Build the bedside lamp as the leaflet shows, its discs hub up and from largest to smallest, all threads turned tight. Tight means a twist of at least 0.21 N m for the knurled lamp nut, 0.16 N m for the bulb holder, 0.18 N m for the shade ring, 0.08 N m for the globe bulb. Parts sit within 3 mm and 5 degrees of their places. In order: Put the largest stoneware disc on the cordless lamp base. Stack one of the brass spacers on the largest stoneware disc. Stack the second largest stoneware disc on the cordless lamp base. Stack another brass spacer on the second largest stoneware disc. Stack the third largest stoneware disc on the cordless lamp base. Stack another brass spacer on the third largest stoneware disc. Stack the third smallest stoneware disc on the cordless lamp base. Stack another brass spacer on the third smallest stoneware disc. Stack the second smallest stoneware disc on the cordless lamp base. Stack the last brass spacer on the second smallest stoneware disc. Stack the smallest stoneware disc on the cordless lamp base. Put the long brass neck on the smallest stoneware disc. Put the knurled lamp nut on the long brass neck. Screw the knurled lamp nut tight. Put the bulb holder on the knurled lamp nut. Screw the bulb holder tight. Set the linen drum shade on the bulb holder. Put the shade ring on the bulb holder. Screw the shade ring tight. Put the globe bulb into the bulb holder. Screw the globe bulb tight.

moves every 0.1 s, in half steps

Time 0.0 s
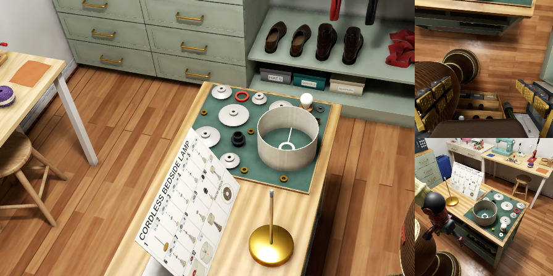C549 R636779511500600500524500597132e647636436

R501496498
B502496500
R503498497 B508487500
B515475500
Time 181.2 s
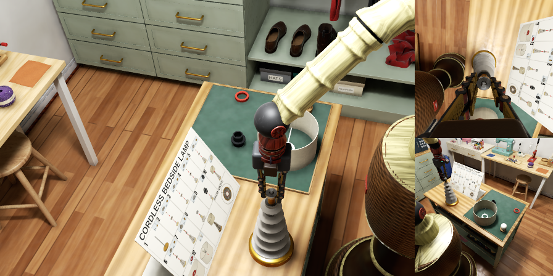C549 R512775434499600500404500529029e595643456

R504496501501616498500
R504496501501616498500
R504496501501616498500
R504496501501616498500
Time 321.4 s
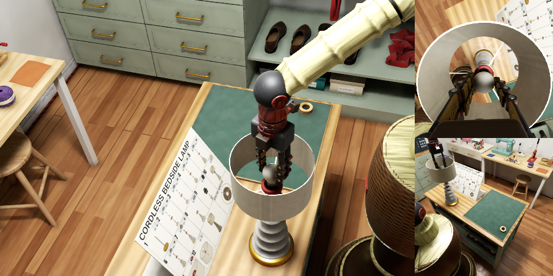C549 R512751434500600500432500573046e604637458

R499498502500616500500
R499498502500616500500
R499498502500616500500
R499498502499616502500
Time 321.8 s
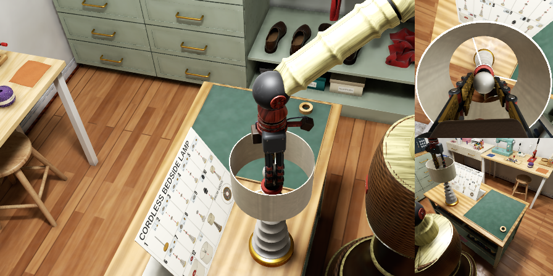C549 R512751434501600500507500600046e604637458

R499496502499616502500
R499496504500616500500
R499496504500616500500
R501496504502616501500
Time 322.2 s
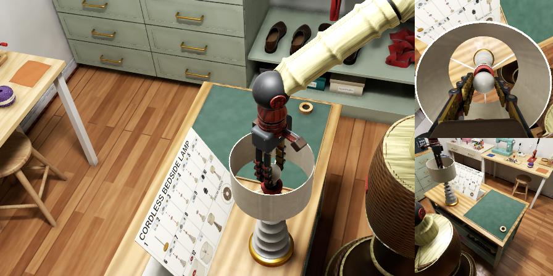C549 R512751434500600500572500570046e604637458

R501496504502616501500
R501496504502616501500
R501496504500616500500
R501496504500614500500
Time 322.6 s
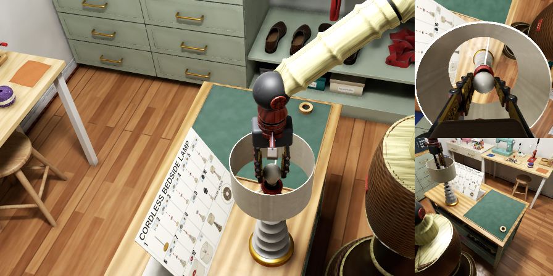C549 R511751434500600500600500494046e604637458

R503496505500614500500
R503496505502612501510
R503496505502594499500
R503496505501568498500
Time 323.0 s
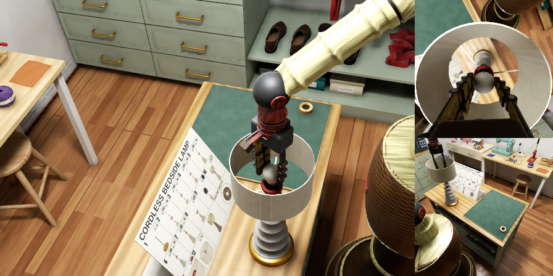C549 R511752434500600500560500420046e604637458

R503496505500538500500
hold
hold
hold
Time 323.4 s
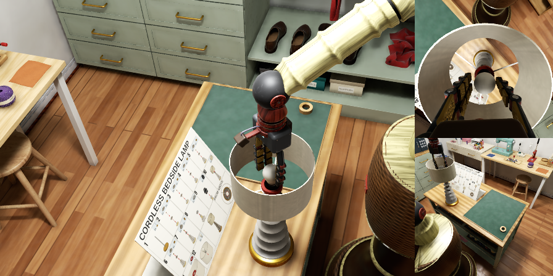C549 R511751434500600500546500411056e604637458

hold
hold
hold
R504496501500472500500
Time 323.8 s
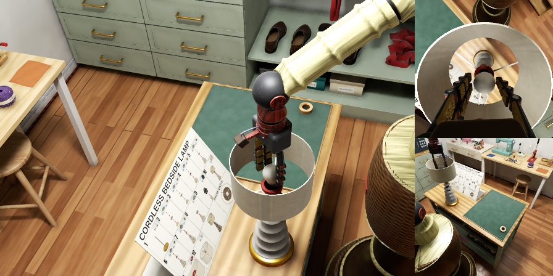C549 R511752434500600500546500411056e604637458

R504496501500442500500
R504496501500412500500
R504496501499396502500
R504498501498386501500
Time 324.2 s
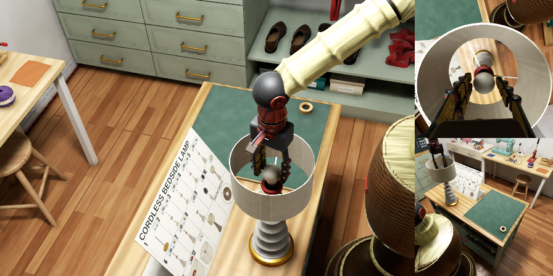C549 R511751434500600500586500449056e604637458

R503498503498384499500
R503496503500384500500
R501496502500386500500
R504496501499386502500
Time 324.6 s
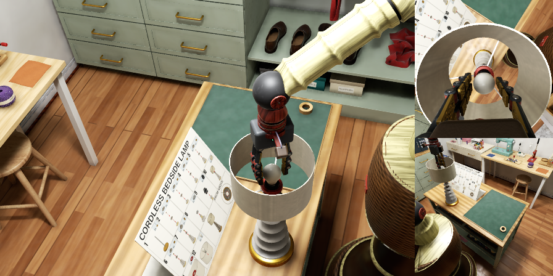C549 R511751434500600500596500529056e604637458

R504498501499384502500
R503496503500384500500
R503496503500384500500
R501496502498384499500
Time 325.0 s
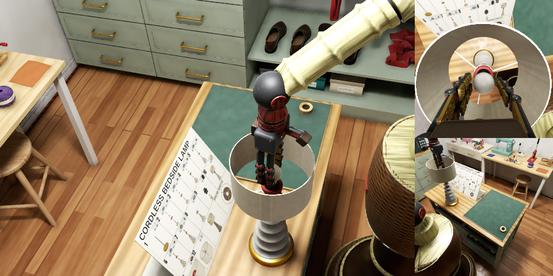C549 R511751434500600500544500590056e604637458

R504498501500384500500
R504498501500386500500
R504496501499386502500
R501496502498384501500
